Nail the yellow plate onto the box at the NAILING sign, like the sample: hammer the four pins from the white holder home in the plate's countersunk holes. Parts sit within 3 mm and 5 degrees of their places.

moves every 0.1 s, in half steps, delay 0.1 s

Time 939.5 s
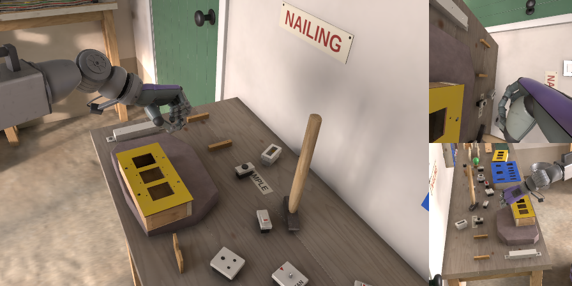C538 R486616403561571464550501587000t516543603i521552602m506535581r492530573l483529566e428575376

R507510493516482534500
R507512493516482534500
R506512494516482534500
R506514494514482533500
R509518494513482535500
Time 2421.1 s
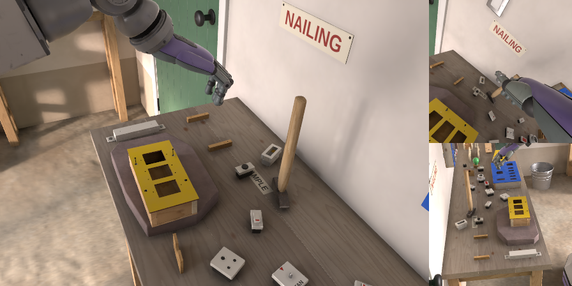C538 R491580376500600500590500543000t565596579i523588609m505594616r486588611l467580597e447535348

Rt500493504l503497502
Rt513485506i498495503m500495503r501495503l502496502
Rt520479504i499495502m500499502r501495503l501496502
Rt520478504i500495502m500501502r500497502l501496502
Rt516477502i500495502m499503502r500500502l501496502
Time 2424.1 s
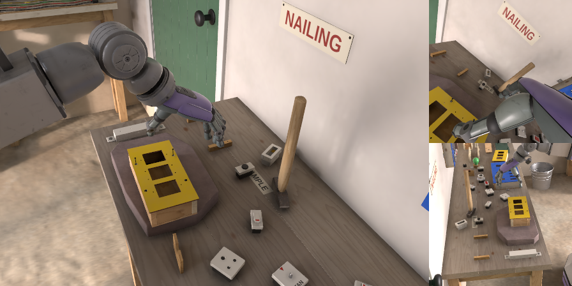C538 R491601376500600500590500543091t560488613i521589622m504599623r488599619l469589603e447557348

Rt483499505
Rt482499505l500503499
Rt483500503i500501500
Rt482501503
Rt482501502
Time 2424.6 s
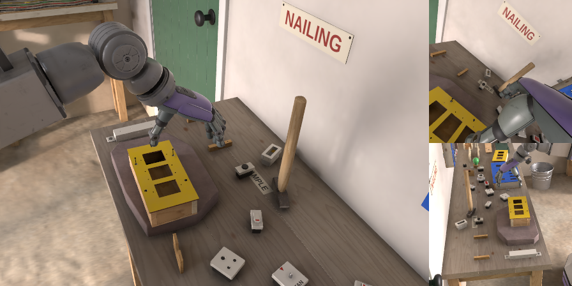C538 R491601376500600500590500543093t536487620i521594621m504599623r488599619l469591603e447557348

Rt482502501i500501500l500501500
hold
Rt494501500i500502500
Ri500502500l499502499
Ri500503499l499503499
hold
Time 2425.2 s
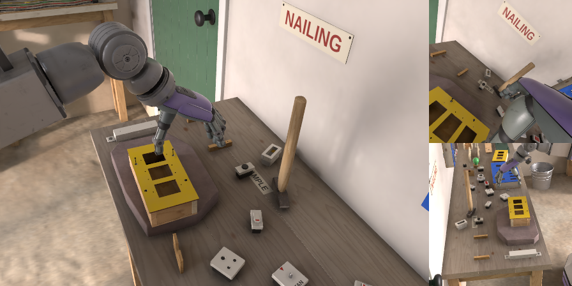C538 R491601376500600500590500543093t516489622i521596621m504599623r488599619l468593603e447557348

hold
R504498493506500502500l500502499
R512498486513498506500
R520498477522498510500l500501499
R524496470529500514500
R528496468533500515500
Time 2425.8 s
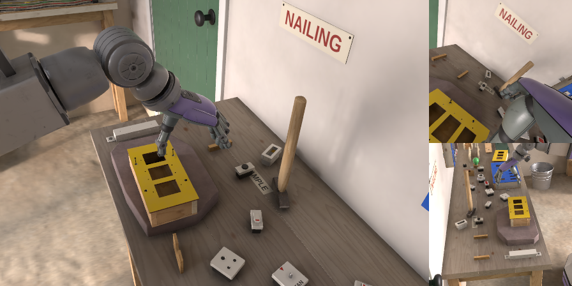C538 R493601374496600507590500544093t516489622i521598621m504599623r488599619l467596601e450557343

R531498468535500516500l501498501
R531500470537500517500l501496502
R529500474537500517500l501497501
R530500477537500517500l500499500
R529502478534500518500
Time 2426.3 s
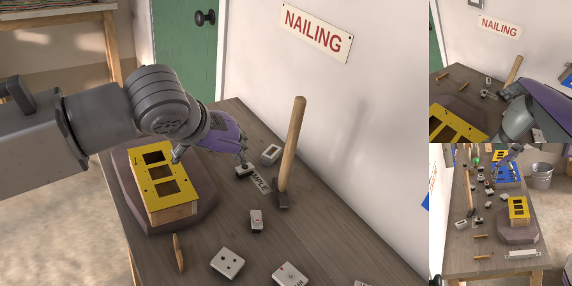C538 R500601369483592536590500544093t516489622i521598621m504599623r488599619l468593603e461561327

R529502481534500518500l500499501
R530502484534500518500l500498501
R529504485537500517500l500499500
R528506487537502517500l500503499
R527506489537502517500l500501499
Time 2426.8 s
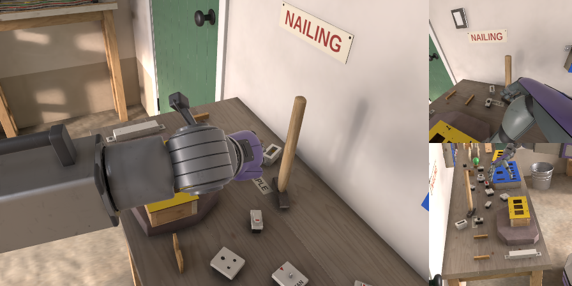C538 R507601365470573561590500544093t516489622i521598621m504599623r488599619l468591603e473570315

R528506490536500519500
R529504488535500516500l500501499
R531506489535500516500l500498501
R533508493535500516500l500497501
R540508500536500519500l500497501
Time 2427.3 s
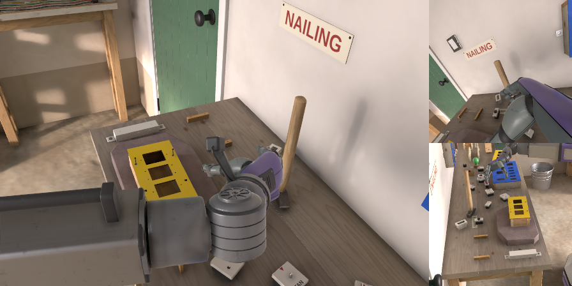C538 R514602363462546580590499544093t516489622i521598621m504599623r488599619l468593602e484582306

R552510505534500518500l500499500
R565512514532500516500l500499500
R576514523529500514500
R582514532526502512500l500498501
R581514537522502510500
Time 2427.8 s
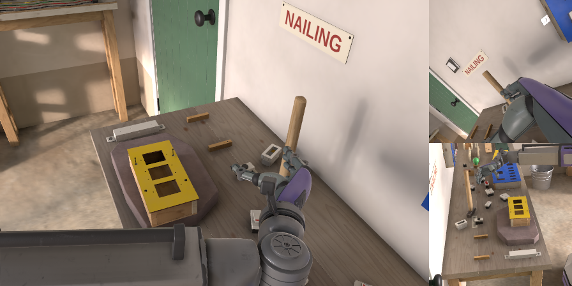C538 R528604366456516589590500544093t516489622i521598621m504599623r488599619l468590603e500597306

R576516541518502509500
R557520545514500507500l500501500
R530524549
R507522543503502502500l500502499
R497516534l500502499
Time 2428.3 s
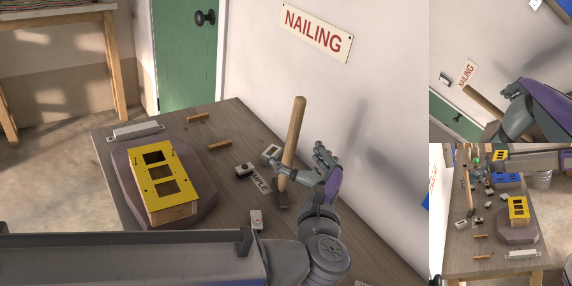C538 R544608377456500590590500544093t516489622i521598621m504599623r488599619l468589604e517608316

R496510521
Rl500499500
hold
R498498499
Rl501498501
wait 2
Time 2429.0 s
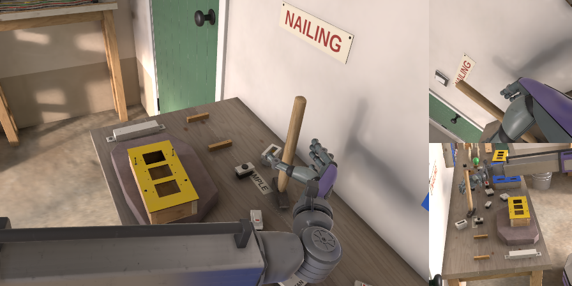C538 R544611382457500590590500543093t516489622i521598621m504599623r488599619l468589604e516611320

R495502508l500501500
R490510519
R484518535l500502499
R481520540l500502499
R481518540
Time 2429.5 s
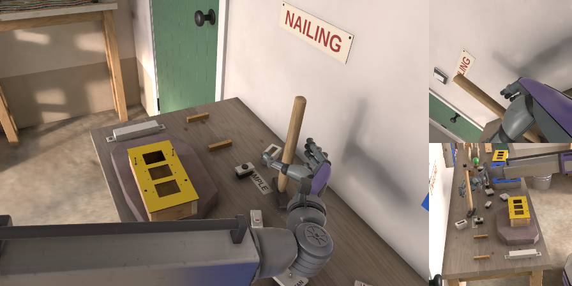C538 R542614387457500590590500543093t516489622i521598621m504599623r488599619l469590603e515613323

R481516536l500499500
R484514532
R486512529
R486510524l500499501
R487508523l500499501
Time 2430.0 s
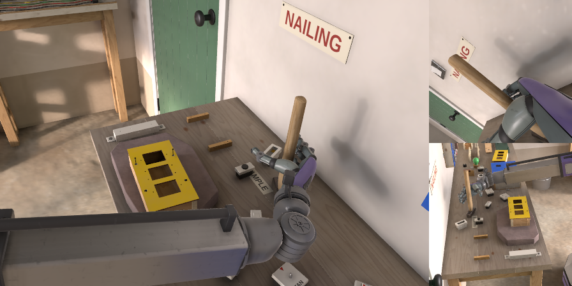C538 R538618396457500590590500543093t516489622i521598621m504599623r488599619l469589603e511616331

R487506520
R489506517l500502499
R493502510l500503499
hold
Rl500501500
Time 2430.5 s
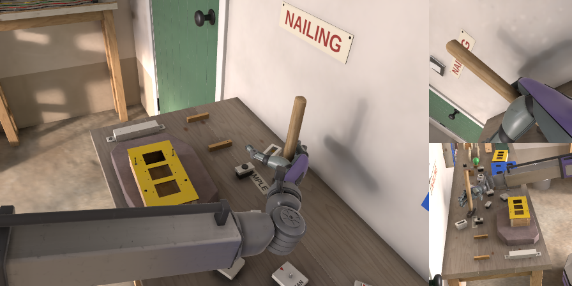C538 R536620400457500590590500543093t516489622i521598621m504599623r488599619l469591603e509618335

R498498499l500501500
hold
Rl500502499
Rl499503499
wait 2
Ri500490502m500486500r499491501l498493502
Ri501487503m499487501r498486502l494487504
Ri503489502m498494502r496486502l493487503
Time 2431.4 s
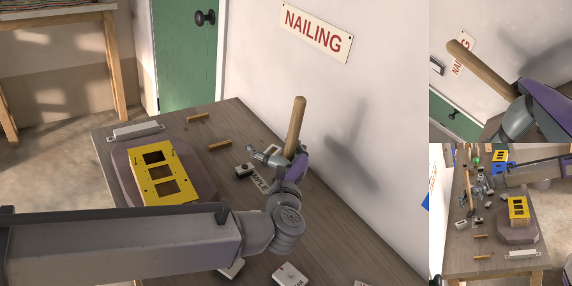C538 R536620400457500590590500543089t516489622i521593622m504592623r487594620l466591604e509618336

Ri503486501m500486498r498486500l494487502
Ri502486501m501486498r499486500l499489501
Ri501486500m502486498r501486499l501490501
Ri500486499m501487497r501487498l503491500
Ri499487498m501487496r502487497l503491499
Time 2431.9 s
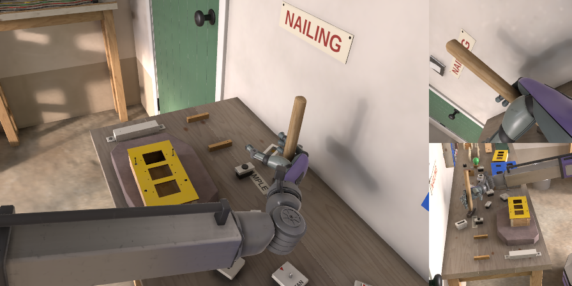C538 R536620400457500590590500543069t516489622i524572624m504573622r485572621l461572607e509618336

Ri498487497m500487496r502487497l502491499
Ri498487497m500488495r502488496l502491498
Ri498489496m500488494r502488495l502491498
Ri499492497m500489493r502488494l502491497
Rm500489493r501489494l502492497
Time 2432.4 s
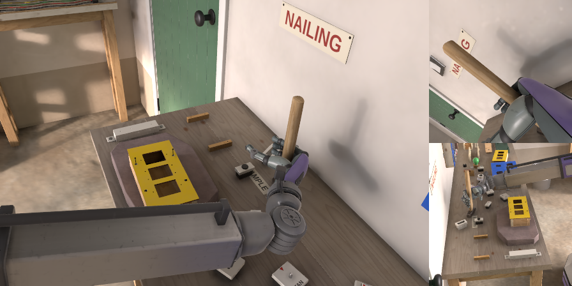C538 R536620400457500590590500543049t516489622i521552619m505553614r488552615l464558604e509618336

Ri500496498m500490492r501489493l502492497
Ri500496498m501490492r501490493l501492496
Ri500497498m501491491r501490492l501492496
Ri499497498m500492491r501491492l501492496
Ri499498498m500492490r502491491l501492495
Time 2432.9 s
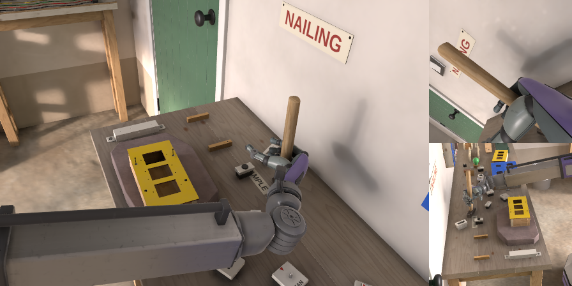C538 R536620400457500590590500543039t516489622i521546616m505538602r490536604l470550600e509618336

Ri499497498m500493490r502492491l500492495
Ri500497498m500494490r501493490l500492495
Ri500497497m500495490r501495492l500492495
Rm500497492r500497494l500493494
Ri500498498m500499494r500498494l499493494
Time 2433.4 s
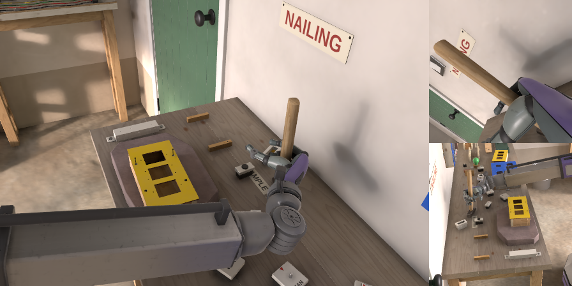C538 R536620400457500590590500543031t516489622i520542612m505528586r492525590l475546595e509618336

Ri500498497m500500495r500498494l499493494
Ri499497497m500500495r500498494l499493494
Ri499498497m500500495r500499495l498493494
Ri500497497m500501496r500501497l497493493
Ri500498497m500501496r500501498l496493493
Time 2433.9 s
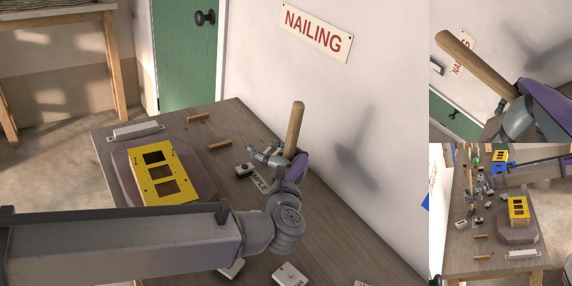C538 R536620400457500590590500543029t516489622i519538608m505527578r492522581l477538586e509618336

Ri500498497m500501496r500502497l497494492
Ri500498497r500501497l497494492
Ri500498497r500501497l497495492
Rt528520502i502513498m500508507r497511499l496505494
Rt554551492i502516489
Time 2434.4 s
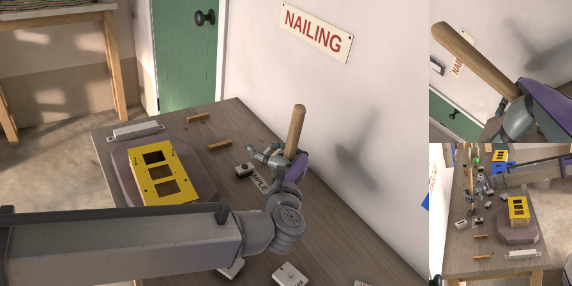C538 R536620400457500590590500543028t517489622i520535604m505529574r492524577l476529574e509618336

Rt555580473i502512489
Rt521590456i501501488
Ri500491487
R497498498500500500500i500491489m500501502r500501502l497500501
Ri499500500m500501501r500501501
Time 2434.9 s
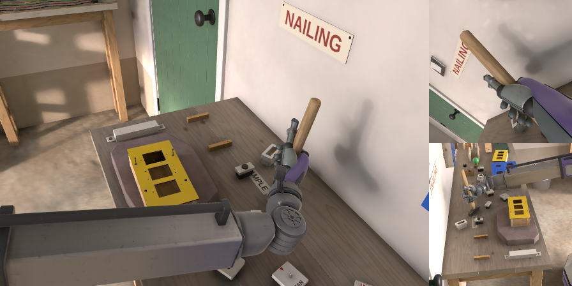C538 R536620400457500590590499543000t579576590i522543587m505536581r489535577l476537574e509618336

R498498499i500500499m500501500
Ri500500499l498500499
Ri500499497m500500498r500500499
R501496498i500499497m500500497r500500498l500500499
R508496503499500497500i500499497
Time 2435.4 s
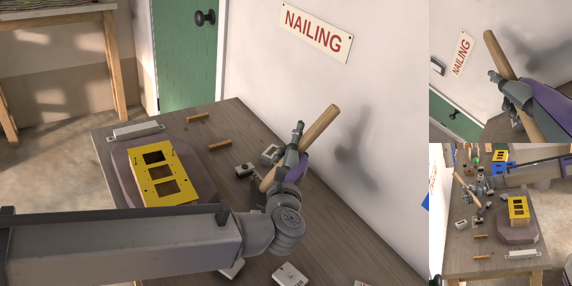C538 R536620400457499590590499543000t577585582i521542583m505537581r489536579l473538576e509619336

R513496506502500494500i500498496m500499495r500499496l500499498
R518496509502500494500i500499496
R519496508502500494500i500499496m500499495
R519494508502500494500i500499496m500499495r500499496l500499498
R513494506i500499496
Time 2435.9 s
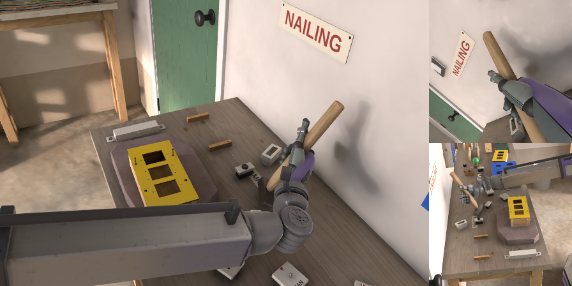C538 R540620402456500590590494544000t577585582i521540578m505537576r489535577l473537574e513620337

R508496503501500498500i500499496
Ri500499496m500499495r500499496l500499498
hold
Ri500499496
Rr500499496l500499498
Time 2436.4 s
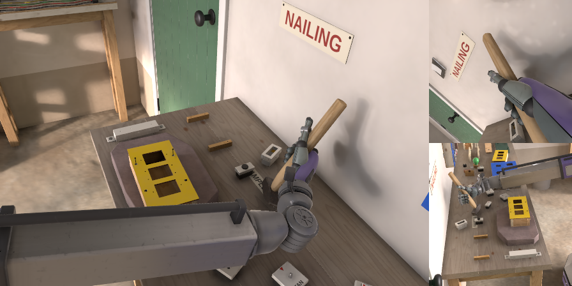C538 R542620403456499590590493544000t577585582i521538574m505535574r489534576l473536572e515621338

Ri500499496
Rm500500495
Ri501499496l500499498
hold
Ri500500496r500499496
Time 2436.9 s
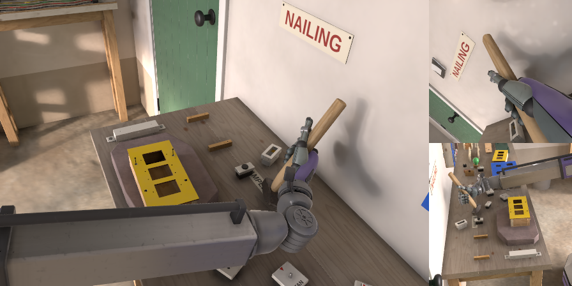C538 R542620403456499590590493543000t577585582i522536572m505535574r489534575l473535571e515621338

Ri500500496
hold
Ri500500496l500499498
Ri500500496m500500495
hold
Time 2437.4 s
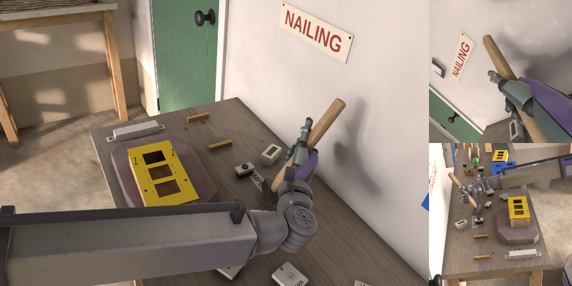C538 R542620403456499590590493543000t577584583i522535571m505535573r489533574l473534570e515621338

Ri500500496
Rr500499496
hold
Ri500500496
R497494501m500500495l500500498
hold
Ri500500496
hold
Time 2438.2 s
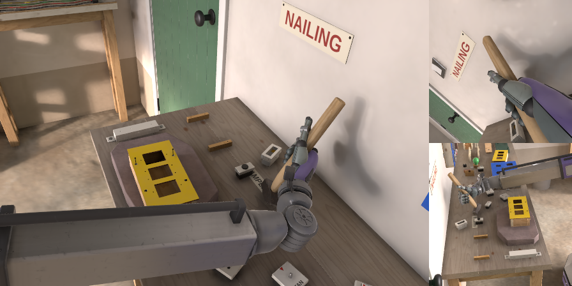C538 R542620403456499590590493544000t578584583i522535570m505534573r489532573l473534569e515621339

Rl500500498
Ri500500496
R498486496
R498472496
R493452496
R491436496
R482426491
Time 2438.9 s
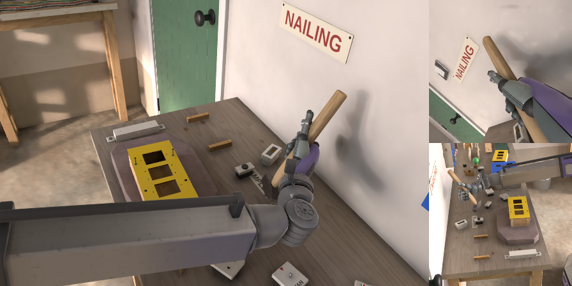C538 R541614403456499590590493543000t578584583i522534569m505534573r489532573l473534568e515617338

R474422485
R463422480497500501500
R458424480l500500498
R464440481498500499500
R476456486
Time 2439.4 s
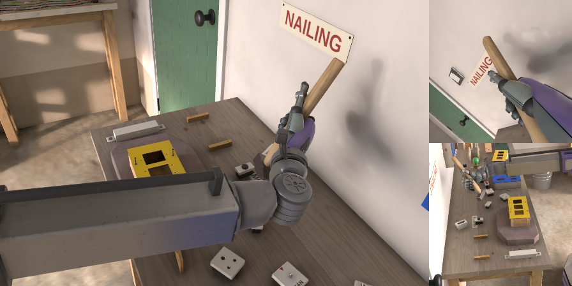C538 R534596399457500590590493543000t578584583i522534569m505534573r489532573l473535567e508601335

R487476491
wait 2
Ri500500496
hold
R498492499
R498482499e500484500
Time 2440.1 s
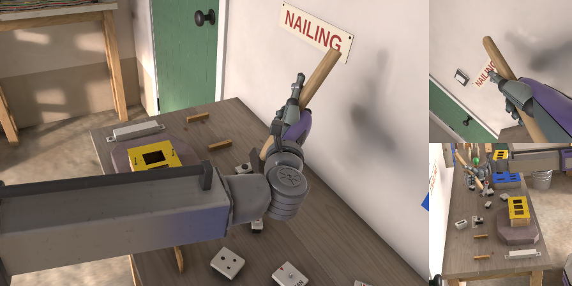C538 R532592398457500590590492543000t578584583i522534569m505534573r489532573l473535567e504596333

R498466499497500501500
R499462497e500464500
R499468497e500470500
R499478497e500478500
R498476499e499476502
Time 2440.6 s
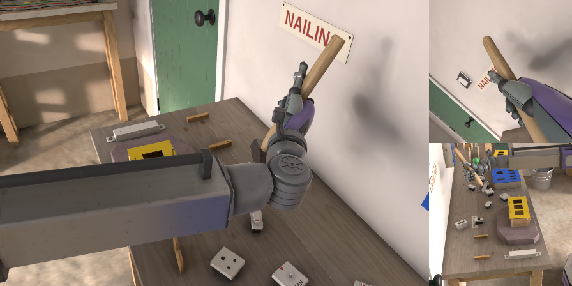C538 R532586398456500590590493543000t578584583i522534569m505534573r489532573l473535567e504590333

R497472498e499472502
R497474498e499474502
R498472499e500474500
hold
Re500492500
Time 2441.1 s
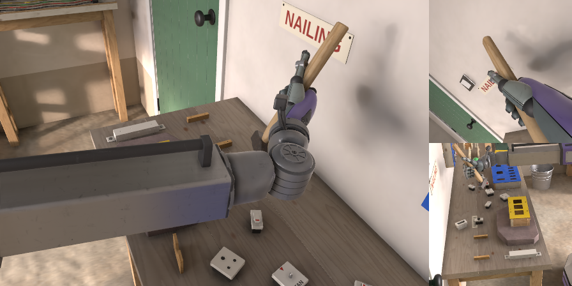C538 R532581398457500590590493543000t578584583i522534569m505534573r489532573l473535567e504585333

R499494497e500494500
R498486496e500486500
R498482496
hold
R498494499e499494502
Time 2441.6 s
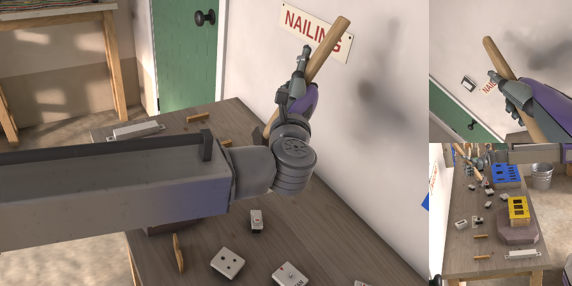C538 R532578398456500590590493543000t578584583i522534569m505534573r489532573l473535567e504583333

R498486499e499486502
R498480499e499480502
R498474499
Re500484500
R499488497e500488500
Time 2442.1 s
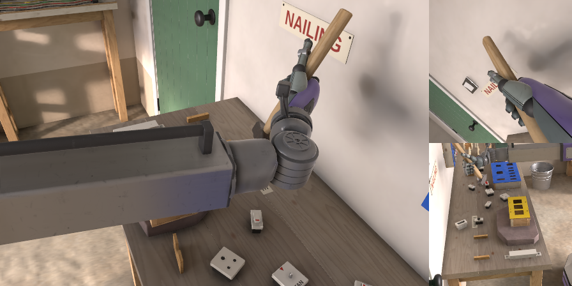C538 R532575398457500590590493543000t578584583i522534569m505534573r489532573l473535567e504579334

R499480497e500480500
R498472496
R497480498
hold
Re499496502
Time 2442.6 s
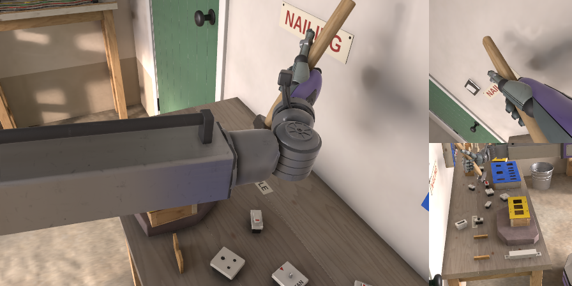C538 R532572398456500590590493543000t578584583i522534569m505534573r489532573l473535567e504576333

R498492499e500492500
Re500492500
Re500494500
hold
Re500496500
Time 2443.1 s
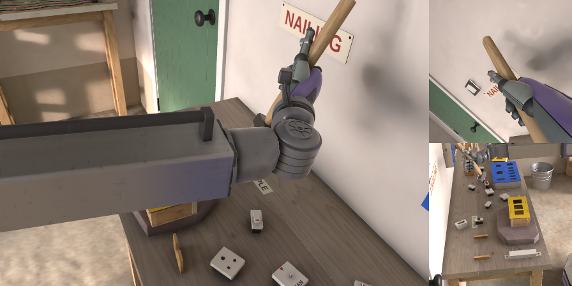C538 R532571398456500590590493543000t578584583i522534569m505534573r489532573l473535567e504575334

hold
hold
R489496502492498497500
R479500510486494496500
R464504519477490492500
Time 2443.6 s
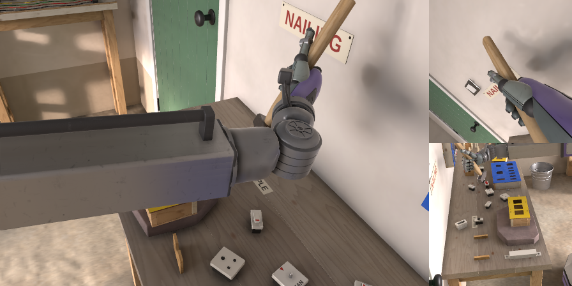C538 R531571398456501590590493544000t578584583i522534569m505534573r489532573l473535567e504574334

R452506526469488489500r500500496
R444506530464486486500
R444506530464486486500
R446508531464486486500m500500495
R446508531464486486500l500499498
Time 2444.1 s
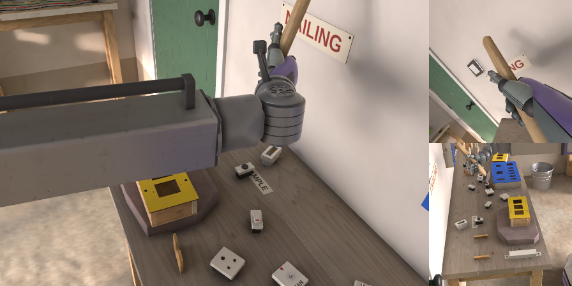C538 R520575405449526582584497554000t578584583i522534569m505534573r489532573l473535567e499566339

R443508532463484487500
R443508532463484487500
R445510529464486486500
R445512529464486486500
R445512526464486486500
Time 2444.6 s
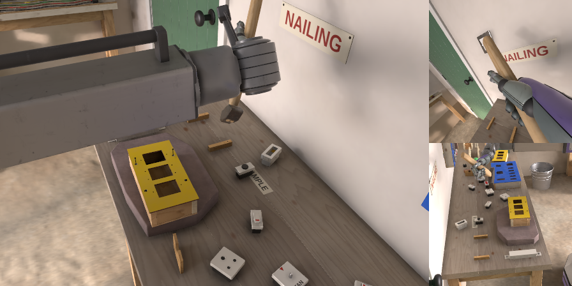C538 R506579413444554563577505563000t578584583i522534569m505534573r489532573l473534567e490555351

R443514525464484486500
R442516522464484486500
R445520519464486486500
R444524516462486485500
R444524513462486485500
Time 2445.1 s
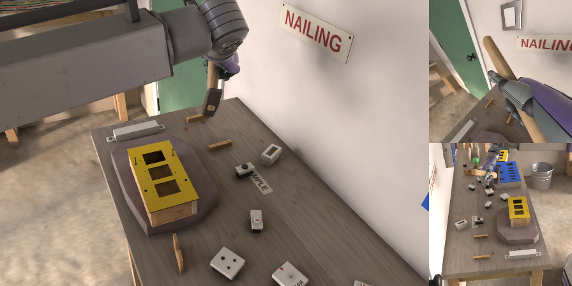C538 R492585418445575538570516569000t578584583i522534569m505534573r489532573l473534567e480548365

R443526510464484486500
R444528509464484486500
R442530508464484486500
R441530509464486486500
R441532509464486486500
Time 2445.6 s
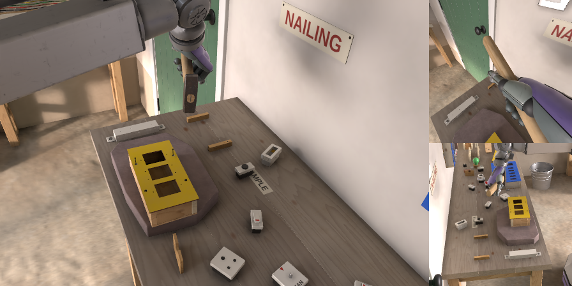C538 R478593420452588507564529571000t578584583i522534569m505534573r489532573l473534567e467546379

R445538507464486486500
R458548506472488489500
R474554502483494493500
R488548500492496497500
R497536498
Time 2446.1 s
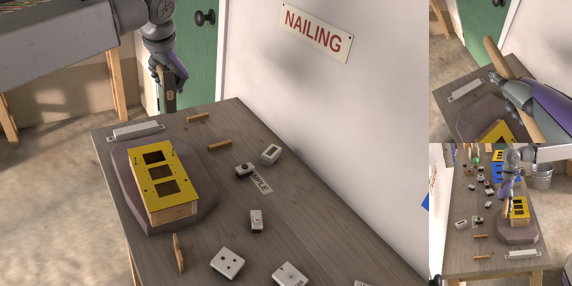C538 R467605422461590481560541569000t578584583i522534569m505534573r489532573l473534567e455551391

R499518497
hold
hold
hold
hold
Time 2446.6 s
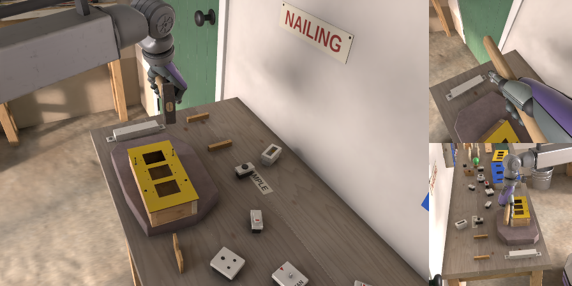C538 R467611422461590480560541569000t578584583i522534569m505534573r489532573l473534567e455556392

hold
R499494497498500496500
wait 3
R503484499502500501500
R504472501503498499500
R504464501506498499500
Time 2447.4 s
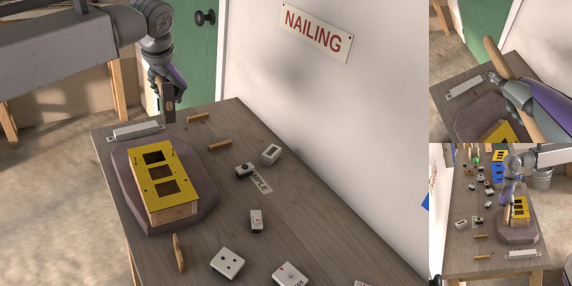C538 R467610422462590480560541569000t578584583i522534569m505534573r489532573l473534567e454555392

R502466501
R501474498503498499500
R501508498
R501630498
R500714500
